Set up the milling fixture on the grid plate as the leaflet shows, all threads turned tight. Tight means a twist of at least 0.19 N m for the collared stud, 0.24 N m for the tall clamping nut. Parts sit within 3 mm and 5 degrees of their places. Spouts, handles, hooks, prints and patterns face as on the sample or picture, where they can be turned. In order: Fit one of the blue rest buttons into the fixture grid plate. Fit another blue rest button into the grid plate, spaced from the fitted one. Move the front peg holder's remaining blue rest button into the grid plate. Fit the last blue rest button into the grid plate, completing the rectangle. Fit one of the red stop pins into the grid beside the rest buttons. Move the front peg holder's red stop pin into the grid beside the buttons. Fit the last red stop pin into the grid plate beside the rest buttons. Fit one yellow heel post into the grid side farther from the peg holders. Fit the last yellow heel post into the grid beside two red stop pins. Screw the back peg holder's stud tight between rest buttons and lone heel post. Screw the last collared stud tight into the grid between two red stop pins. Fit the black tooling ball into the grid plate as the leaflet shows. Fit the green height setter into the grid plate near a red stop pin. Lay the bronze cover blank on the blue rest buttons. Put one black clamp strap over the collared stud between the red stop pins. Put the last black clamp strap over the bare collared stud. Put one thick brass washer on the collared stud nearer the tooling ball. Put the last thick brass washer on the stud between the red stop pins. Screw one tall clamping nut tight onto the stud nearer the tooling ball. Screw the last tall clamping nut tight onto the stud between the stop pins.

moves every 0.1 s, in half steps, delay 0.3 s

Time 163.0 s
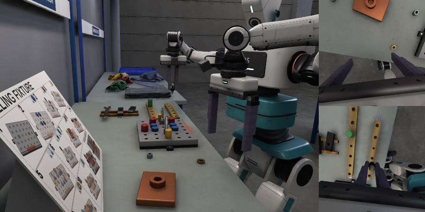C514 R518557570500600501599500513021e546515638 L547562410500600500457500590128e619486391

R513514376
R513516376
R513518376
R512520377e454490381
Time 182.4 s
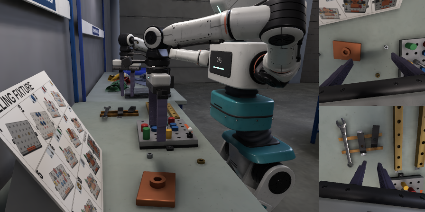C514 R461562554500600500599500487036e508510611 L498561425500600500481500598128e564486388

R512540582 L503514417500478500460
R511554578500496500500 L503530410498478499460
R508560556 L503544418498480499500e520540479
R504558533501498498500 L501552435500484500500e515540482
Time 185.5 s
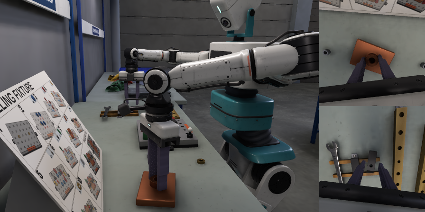C514 R464579578500600500600500491043e521517627 L499586395500600500457500590041e572504379

L496402530501510503500
L500398555499522502500
L504412582499532502500
L505428603499538502500
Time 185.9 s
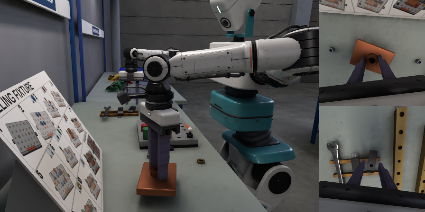C514 R464579578500600500600500491043e521517627 L500577396501600500458500591041e572501379

L507444615500544500500e469468523
L507448616502546501500e462464529
L508454619502546501500e459462534
L508460619501546503500e452464541
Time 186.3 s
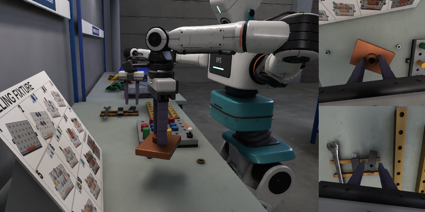C514 R464579578500600500600500491043e521517627 L501562415500600499483501599041e569495382

L508464619499546502500e448468546
L508468619500546500500e443470555
L509472622502548501500e443472561
L509474622502548501500e445474568
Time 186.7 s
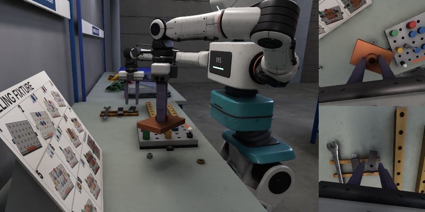C514 R464579578500600500600500491043e521517627 L502556441500600500519500598041e560487389

L508478619502546501500e445476574
L507482616502544501500e446484577
L507488608502540501500e453490575
L506496593502536501500e462494569
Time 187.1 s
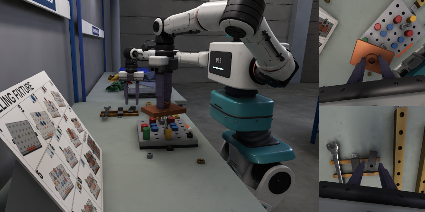C514 R464579578500600500600500491043e521517627 L504553467500600500554500584041e547482403

L504506569501528503500e470502551
L503520541499516502500e478510533
L502534520500508500500e483516518
L500544506e487520506
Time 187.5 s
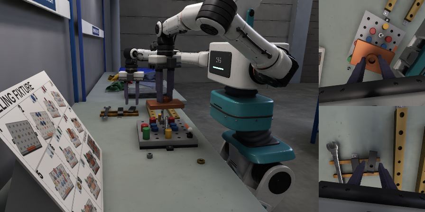C514 R464579578500600500600500491043e521517627 L506554490500600500576500564041e536480419

L500542500e491516501
L501528498e494512500
L501508498e497504501
L502494501e500498500
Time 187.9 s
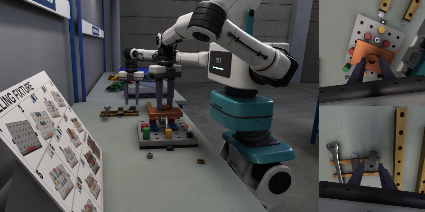C514 R464579578500600500600500491043e521517627 L506565494500600500580500560041e531484424

Le502496501
hold
hold
hold
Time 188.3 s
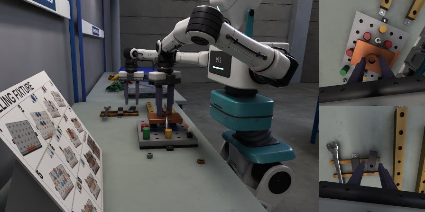C514 R464579578500600500600500491043e521517627 L506569494500600500580500560041e530487424

hold
L502484501
hold
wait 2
L503490499
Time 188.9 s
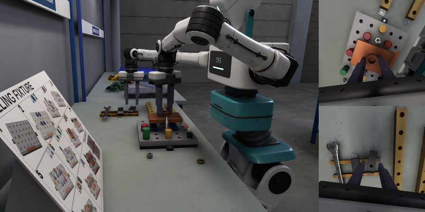C514 R464579578500600500600500491043e521517627 L506569494500600500580500560041e530487424

L503492499
L502498501e499498502
L499502502e499500504
L502508501e497504501
L502510501e497506501
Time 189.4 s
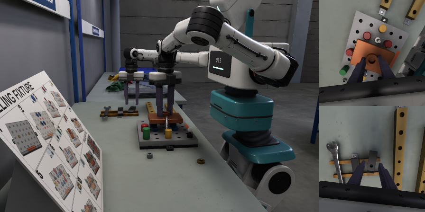C514 R464579578500600500600500491043e521517627 L506570494500600500580500560041e530487424

L502508501e497504501
L500502500e499502502
Le502496501
hold
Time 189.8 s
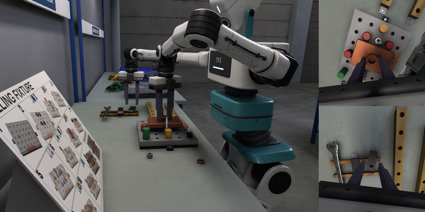C514 R464579578500600500600500491043e521517627 L506574494500600500580500560041e529488424

hold
L502488501
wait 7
L502500501500500500511
hold
hold
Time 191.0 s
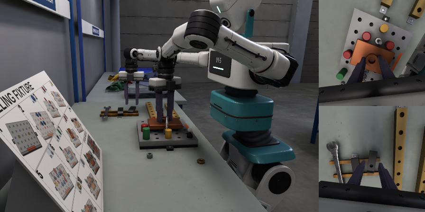C514 R464579578500600500600500491043e521517627 L506575494500600500580500560041e528489425

hold
hold
hold
L501500498
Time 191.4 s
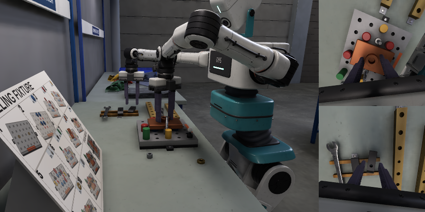C514 R464579578500600500600500491043e521517627 L506575494500600500580500560052e528489425

hold
L498500499
L498502499
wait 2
R500502500 L500496500
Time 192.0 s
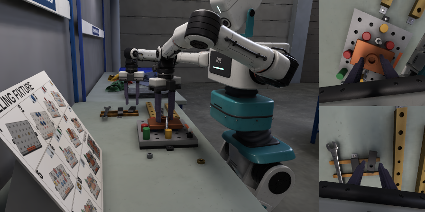C514 R464579578500600500600500491043e521517627 L506575494500600500580500560052e528489425

R500512500 L501482498
R501524498 L501466496500496500500
R501528498 L503454491500478500500
R500528500 L506448483500458500500
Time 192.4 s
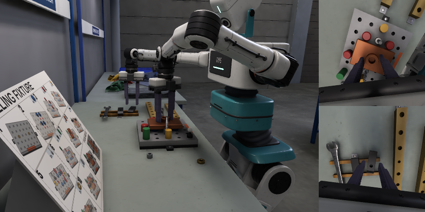C514 R464579578500600500600500491043e521517627 L506575494500600500580500560052e528489425

R500524500 L507456473500440500500e529464478
R500516500 L509470467500428500500e531466477
R500508500 L510480465500424500500e529472476
L509484467500424500500e529476478
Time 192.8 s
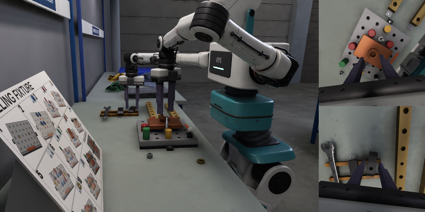C514 R464586578500600500600500491043e521519627 L507564491500600500564500577052e532484422

R500500500 L509488467500424500500e528478480
L507488467500426500500e530478481
L510490465501426498500e530478481
L510492465501424498500e529480483
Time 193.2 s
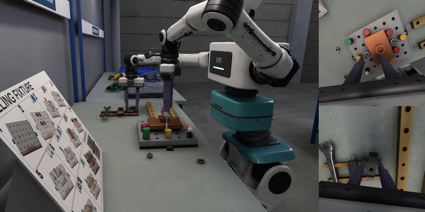C514 R464587578500600500600500491043e521520627 L509560483499600500511500599052e539478417

L509494467500424500500e530480485
L507494467500424500500e530482485
L509494467500424500500e530482487
L509494467498424499500e531482489
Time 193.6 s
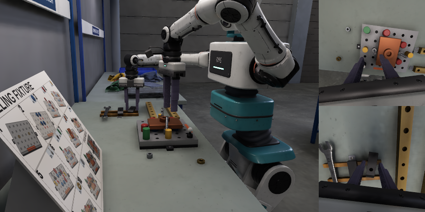C514 R464587578500600500600500491043e521520627 L511558476500600500454500589052e545473412

L509496467498424499500e531484489
R500500500 L507496467500424500500e532484488
L507496467500424500500e533482490
L510498465500426500500e527494482
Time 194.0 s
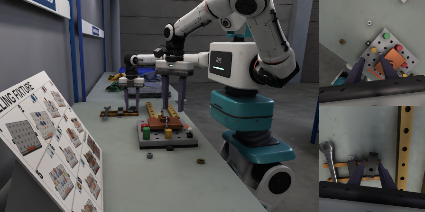C514 R464587578500600500600500491043e521520627 L513557467500600500409500542052e554468408

L510498465500426500500e522508474
L508498465500424500500e517518470
L509500467498424499500e517520470
L509500467500424500500e518518472
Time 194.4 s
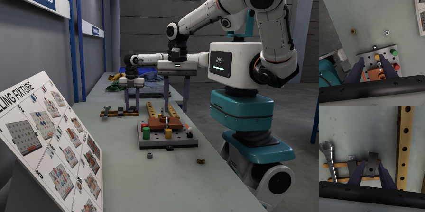C514 R464587578500600500600500491043e521520627 L515556461500600500400500492052e559466406

L507500467500424500500e519522469
L509500467500424500500e519524470
L509500467498424499500e519526470
L509500467498424499500e519526470
